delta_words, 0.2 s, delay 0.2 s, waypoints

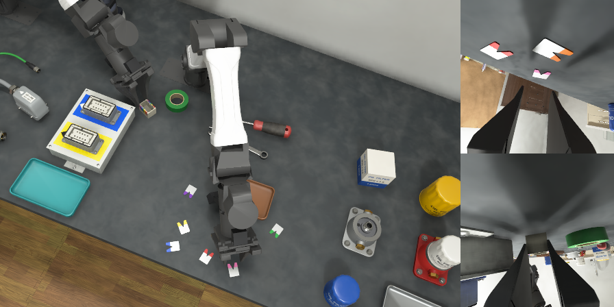R -129 975 651, 53 67 -52, 69 1 72, 26. L 111 961 237, 14 70 -70, 98 1 21, 35. Camera 998, 10 88 46, 99 -11 0

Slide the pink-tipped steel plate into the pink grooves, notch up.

R up 1 close 10 L down 20 near 2 tipaway 0
